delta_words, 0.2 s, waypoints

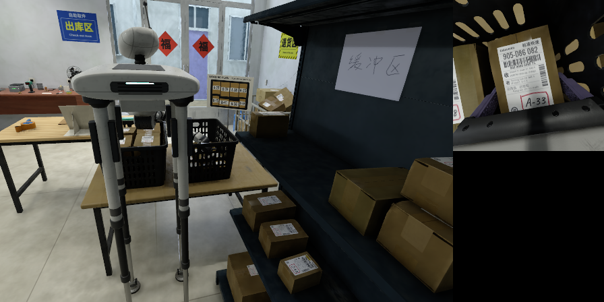R -42 798 1581, 38 92 12, 30 0 -95, 110. Base. Camera 901, 2 39 92, 100 -5 0

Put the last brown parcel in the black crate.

R up 4 tipaway 0 B500500500
